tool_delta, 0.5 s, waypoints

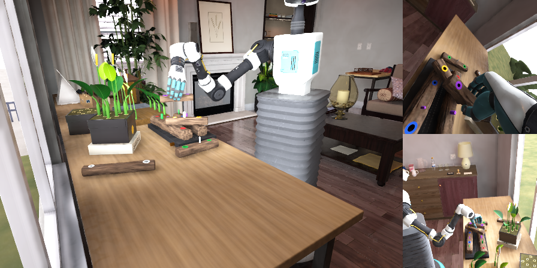R -115 198 1109, -25 97 -6, 25 1 -97, 31, tips 15 23 124, 21 69 125, 4 69 125, -13 68 122, -28 66 109. Base. Camera 383, -1 32 95, 100 2 0

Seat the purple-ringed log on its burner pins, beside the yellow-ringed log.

R517468548488498468486t499523494i500488496m500495499r501495498l500500500 B500500500
